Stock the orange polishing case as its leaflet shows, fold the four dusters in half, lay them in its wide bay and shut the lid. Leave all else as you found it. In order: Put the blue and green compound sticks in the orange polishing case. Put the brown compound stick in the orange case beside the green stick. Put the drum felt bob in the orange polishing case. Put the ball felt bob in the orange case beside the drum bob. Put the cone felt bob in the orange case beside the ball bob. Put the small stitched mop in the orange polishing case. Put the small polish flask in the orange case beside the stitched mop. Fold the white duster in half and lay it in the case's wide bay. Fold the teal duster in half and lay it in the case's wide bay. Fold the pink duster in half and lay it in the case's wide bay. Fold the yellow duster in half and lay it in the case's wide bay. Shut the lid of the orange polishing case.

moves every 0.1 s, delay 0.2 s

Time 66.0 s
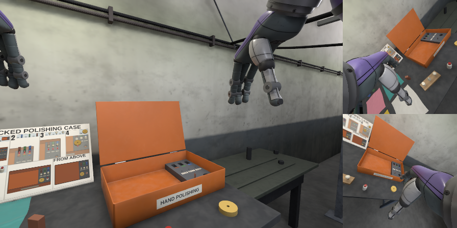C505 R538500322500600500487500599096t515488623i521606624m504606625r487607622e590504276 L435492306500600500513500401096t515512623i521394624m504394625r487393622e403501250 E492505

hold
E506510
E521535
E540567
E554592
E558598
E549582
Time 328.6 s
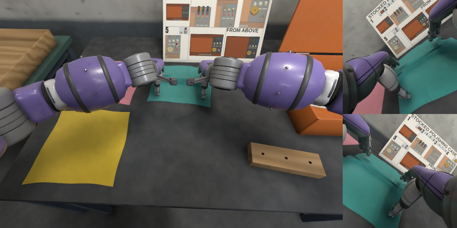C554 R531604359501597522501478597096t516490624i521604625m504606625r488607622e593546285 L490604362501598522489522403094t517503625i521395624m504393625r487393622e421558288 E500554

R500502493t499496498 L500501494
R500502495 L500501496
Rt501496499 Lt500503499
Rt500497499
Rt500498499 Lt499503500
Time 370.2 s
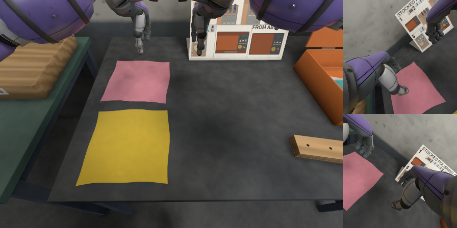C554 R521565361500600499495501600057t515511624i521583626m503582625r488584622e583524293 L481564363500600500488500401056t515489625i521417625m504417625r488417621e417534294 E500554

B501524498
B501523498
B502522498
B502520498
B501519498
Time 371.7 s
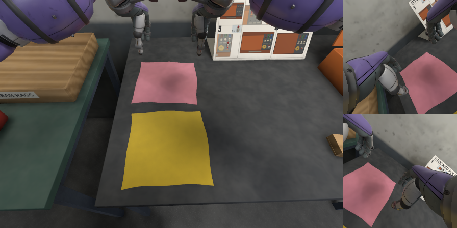C554 R521564361500600500495500600057t515511624i521583626m503582625r488584622e584524293 L481564363500600500488500401056t515489625i521417625m504417625r488417621e418534294 E500554

hold
hold
R500506502 L500506502
R499514504 L499514504
R498520506 L498520506
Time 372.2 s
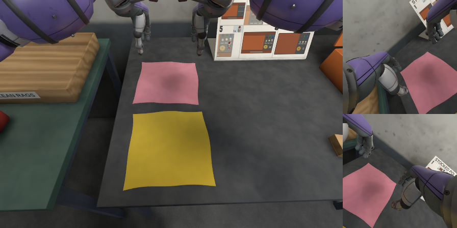C554 R521565362500600500495500600057t515511624i521583626m503582625r488584622e584524294 L480564363500600500488500401056t515489625i521417625m504417625r488417621e418534294 E500554

R498523508501500500500 L498522507501500500500
R498525508 L498525508
R498525508 L498525509
R497525508 L498526508
R498526508501499500500e494510502 L497526508501500500500
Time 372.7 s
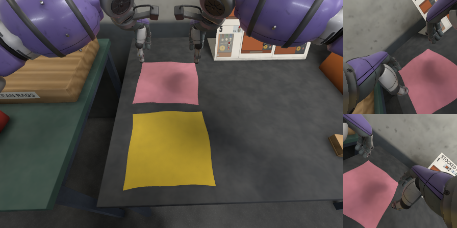C554 R520576365500600500495500600057t515511624i521583626m503582625r488584622e582531295 L479576367500600500488500401057t515489625i521417625m504417625r488417621e419541294 E500554

R498526508 L497526508
R498525508 L498525508
R498526507501500500500 L498526507501499500500e503508499
R499526506 L498526505
R499526503 L499525503
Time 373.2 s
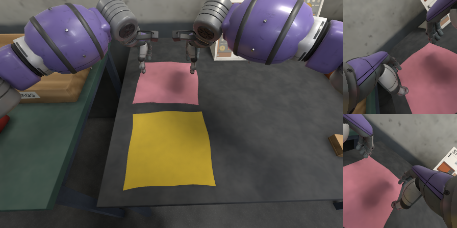C554 R519591370500600501494499600057t515511624i521583626m503582625r488584622e578537296 L478591371500600501488501401057t515489625i521417625m504417625r488417621e421546293 E500554

R500524502 L500524502
R500521501 L500522501
R500517500 L500517500
R500509500 L500509500
L500502500
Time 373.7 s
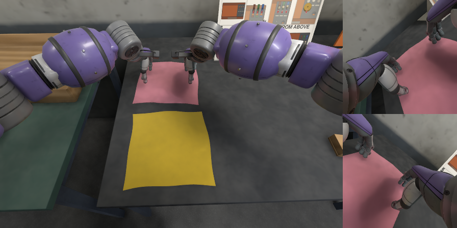C554 R519604371500600501494499600057t515511624i521583626m503582625r488584622e575544295 L478603372500600502489502401057t515489625i521417625m504417625r488417621e423552292 E500554

hold
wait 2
R500502500 L500502500
R500503500 L500503500
R500504500 L500503500
R500503500 L500503500
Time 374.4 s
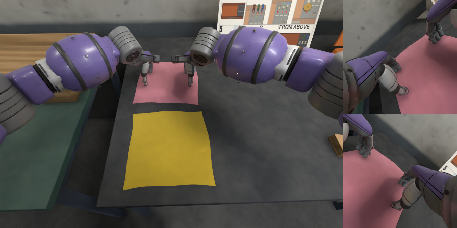C554 R519605371500600502494498600057t515511624i521583626m503582625r488584622e575545295 L478605372500600502489502401057t515489625i521417625m504417625r488417621e423553292 E500554

R500503500 L500503500
R500504500 L500503500
R500505500 L500504500
hold
Lt500501500
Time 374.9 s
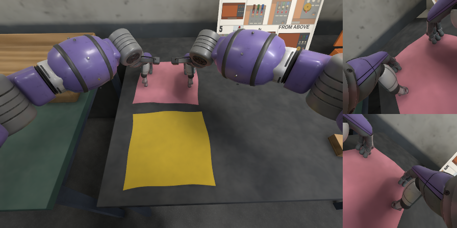C554 R519606372500600502494498600057t515511624i521583626m503582625r488584622e575545295 L478606373500600502489502401056t515489624i521417625m504417625r488417621e424553292 E500554

Rt501500501
Rm501501500
hold
Rt501503500i500498500m500497500r500497500 Lt500497500i500503500m500503500r500503500
R500504500t501504500i500495500m500495500r500495500 Lt500495500i500505500m500505500r500505500
Rm500495500 Li500505500m500505500r500505500
Rt501505500i500495500m500495500r500495500 Li500505500m500505500r500505500
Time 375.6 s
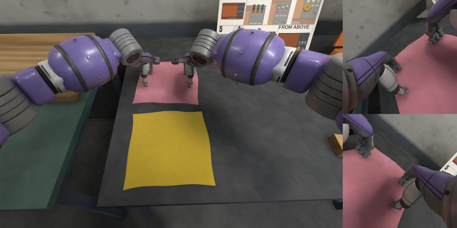C554 R519606372500600501494499600054t514511624i521581626m504580625r488581622e575545295 L478606373500600501489501401054t514488624i521420625m504419626r488419621e424553292 E500554

Ri500494500m500495500r500495500 L499504501t501495500i500505500m500505500r500505500
Rt501505500i500494500m500495500r500494499 Li500505500m500505500r500505500
Ri500494500m500495500r500494499 Lt501499500i500505500m500506500r500505500
Rt501505500i500494500m500495500r500495500 Li500505500m500506500r500505500
Rt501506500i500493500m500495500r500496500 Li500505500m500506500r500505500
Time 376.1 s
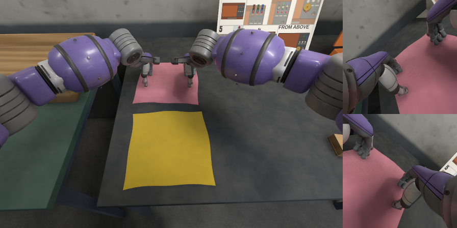C554 R519606371500600501494499600046t514512624i521573626m504573625r488573621e575545295 L478606373500600502489502401047t515488624i521428626m504425626r488427621e424553292 E500554

Rt501501500i500492499m500495500r500495500 Li500506500m500506499r500505500
Ri500491499m500495500r500495500 Li500506500m500502499r500505500
Ri500497499m500495500r500495500 Li500506500r500505500
Rt501501500m500495500r500495500 Li500506500r500505500
Rm500495500r500495500 Li500508499r500505500
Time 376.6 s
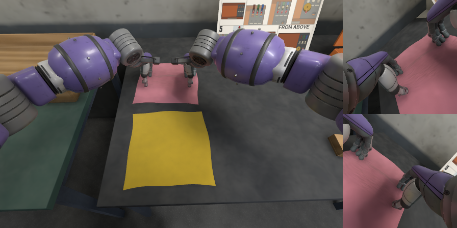C554 R519606372500600501494499600038t514512624i521565625m504565625r488565622e575545295 L478606373500600502489502401042t515489624i521434626m504430625r488436621e424553292 E500554

Rm500495500r500495500 L500505499t500493500i500505499m500501500r500502500
Rm500494500r500495500 Lt501486499i500509497m500504499r500501500
Rm500494499r500495500 Lt501480498i499512496m500506499r500501500
Rm500494499r500495500 Lt502479497i499510497m500506499
Rt501511500i500497500m500498499r499500500 Lt502480496i500506498m500505499r500503500
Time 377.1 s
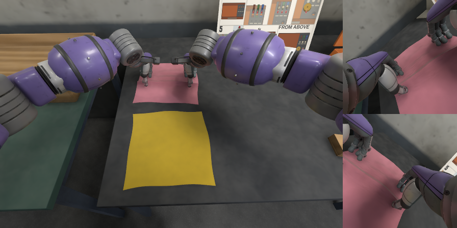C554 R519606372500600502494498600036t514512624i521566625m504559626r488557622e575545295 L478606372500600502489502401031t514484624i521444624m504433624r488440621e424553292 E500554

R500501501t502517498i500493498m500498498r500501500 L500501501500500500500t502484497i500505499m500504500r500504500
Rt502524496i500490497m500496498r500501500 Lt501489498i500505500m500504500r500505500
Rt502521496i500491498m500495499r500498500 Lt500494499i500505500m500504500r500504500
Ri500494499m500495500r500497500 Lt500494499i500506499m500505500r500505500
Rt500506499i500495500m500496500r500496500 Lt500492498i499507498m500505499r500505500
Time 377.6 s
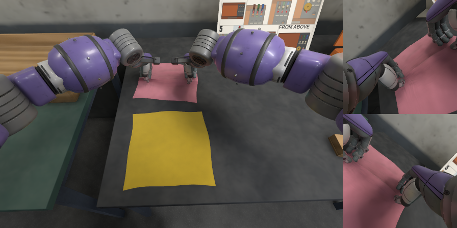C554 R519607371500600501494499600005t516534621i521557623m504552623r488556622e575545295 L478607372500600501489501401005t516466622i521451623m504440624r488445622e424553292 E500554

Rt500504499i499495499m500495499r500495500 Lt500491498i499508498m500505499r500505500
Rt500505499i499495499m500495499r500495500 Lt501490497i499509497r500504500
Ri500495499m500496499r500495500 Lt501489497i499509497m500503500r500503500
Rt500505499m501496499 Lt501488496i499510496m500503500
Rt501506499i500495499m501496500 Lt501487496m500503500
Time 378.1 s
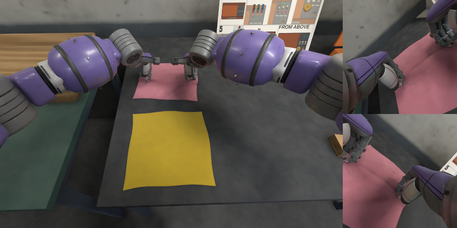C554 R519607371500600502494498600000t516540621i520551623m504545623r487548622e575545295 L478606372500600501489501401001t516466623i521453624m504447623r488452622e424553292 E500554

Ri499495499 Lt501486496
Rt500507498i499494498 Lm500502500
Rt500508498i500493498 Lt501485496m500502500
R500499500i500493498 L500499500m500502500
R499497500 L501497500
R499495500t501509497i499492497m500498498 L501495501t501485495m500502499
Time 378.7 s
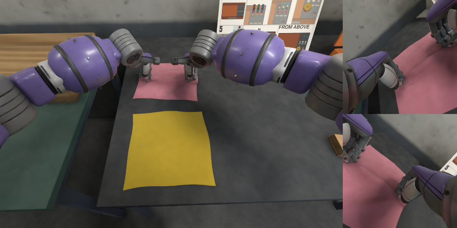C554 R519607371500600502494498600000t516540622i521550624m505544624r487547622e575545295 L478606372500600501489501401000t516465623i521453625m504451623r488453622e424553292 E500554

R499493500 L501493500
R499490500 L501491500
R499490500 L501490500m500501500
R500494500 L500493500
hold
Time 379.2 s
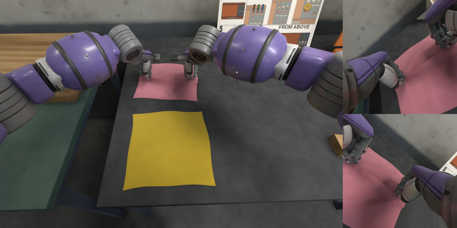C554 R518603372500600502494498600000t516540622i521549624m505544624r487547622e575543295 L479603372500600501489501401000t516465624i522452625m504452623r488453622e423552292 E500554

Rm500502499r500504500
Rt500506498i499494498
R500500500t499500500i500498500m500503501
Rt499494501i500505501m499509502r499508501
Rt499482502i501523503m499520503r499518501
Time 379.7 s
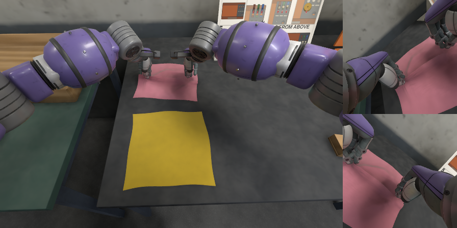C554 R518602371500600502494498600000t516540622i521550625m505546623r488550622e575543295 L478602372500600501489501401000t516465624i522452625m504453623r488453622e423551292 E500554

Rt500475501i501526501m499528501r500529500
Rt500479501i500523499m500520500r501522499
Ri499513498m500515499r501513499
hold
Rt500499500
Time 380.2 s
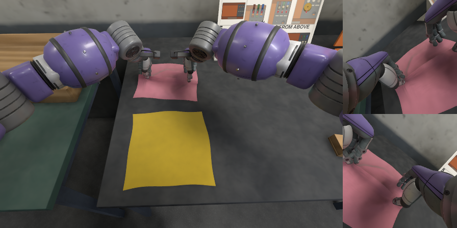C554 R518602372500600502494498600047t515514624i522577626m504575626r487579622e575543295 L478602372500600501489501401000t516465624i522452625m504453623r488453622e423551292 E500554

hold
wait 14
R500502500
R500504500
R501505500
R501505500
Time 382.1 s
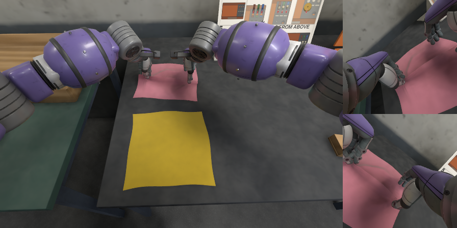C554 R518602372500600502494498600054t515512624i521581625m504581625r488581622e575544295 L478602372500600501489501401000t516465624i522452625m504453623r488453622e423551292 E500554

R501505500
R500505500
R500503500
hold
R500500500
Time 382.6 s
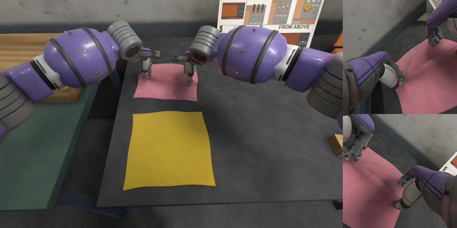C554 R518605372500600502494498600054t515512624i521581625m504581625r488581622e575545295 L478602372500600501489501401000t516465624i522452625m504453623r488453622e423551292 E500554

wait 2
R500501500
R500503500
R500504500
R500503500
R500503500
R500504500
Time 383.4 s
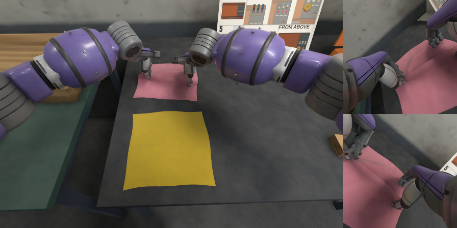C554 R518606371500600502494498600054t515512624i521581625m504581625r488581622e575546295 L478602372500600501489501401000t516465624i522452625m504453623r488453622e423551292 E500554

R500504500
R500505500
hold
hold
Rt501506500i500495500m500495500r500495500
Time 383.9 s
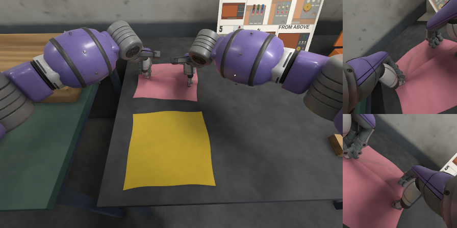C554 R518606372500600501494499600055t515512624i521581625m504581625r488581622e574546295 L478602372500600501489501401000t516465624i522452625m504453623r488453622e423551292 E500554

hold
R500504499i500495500m500495500r500495500
Ri500495500m500495500r500495500
Rt501505500i500495500m500495500r500495500
Ri500495500m500495500r500494500
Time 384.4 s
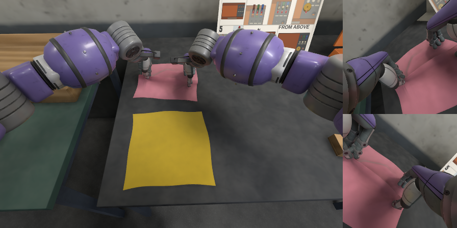C554 R518606372500600501494499600047t514513624i521575625m504575625r488575622e574546295 L478602372500600501489501401000t516465624i522452625m504453623r488453622e423551292 E500554

Rt501501500i500495500m500495500r500494500
R501504501i500494500m500495500r500494500
Ri500494500m500495500r500494500
Ri500494500m500495500r500494500
Ri500493499m500495500r500494500
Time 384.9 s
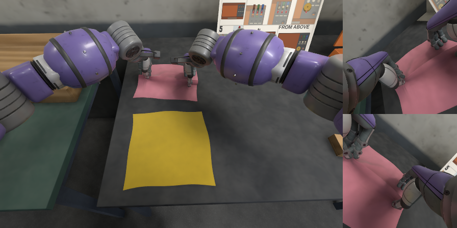C554 R518606372500600501494499600041t515512624i521568626m504567625r488566622e574546295 L478602372500600501489501401000t516465624i522452625m504453623r488453622e423551292 E500554

Ri500492499m500495500r500494500
Ri500497499m500495500r500494500
Rm500495500r500494500
Rm500495500r500494500
R500505500m500494500r500494500
